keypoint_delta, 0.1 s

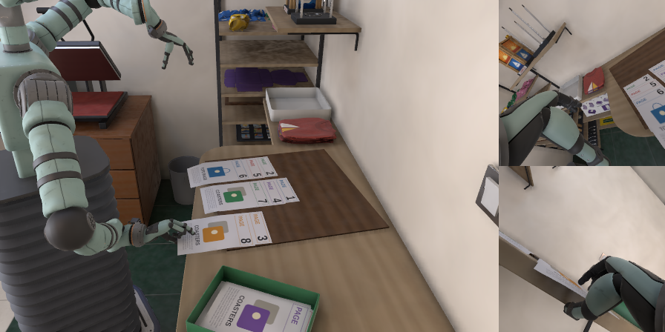R -176 724 870, 80 59 13, 60 -79 -14, 22, tips 13 15 104, 13 63 106, 5 37 62. L -241 357 1330, 0 100 0, -84 0 -54, 81, tips 13 10 103, 18 -89 104, 3 -90 105. Base. Camera 722, 0 49 87, 100 0 0

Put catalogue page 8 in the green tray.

R500498500503496500498503501t500503500i500496500m500500501 L501500500 B500500500
